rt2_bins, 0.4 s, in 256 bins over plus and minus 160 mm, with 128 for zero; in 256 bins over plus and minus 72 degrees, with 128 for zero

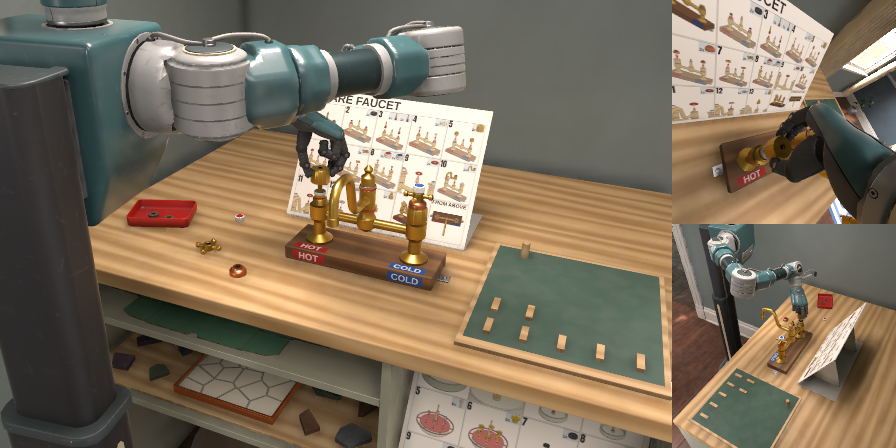R 495 -184 1044, -1 0 -100, 60 -80 0, 30, tips 16 23 124, 24 68 126, 6 68 125, -10 42 56, -22 42 51. Base. Camera -636 -498 1512, 87 22 -45, 25 -97 2

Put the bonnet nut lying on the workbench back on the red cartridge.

0 128 127 121 128 128 128 215 127 127 128 128 128 128 128 128 128 128 128 128 128 128 128 128 128 128
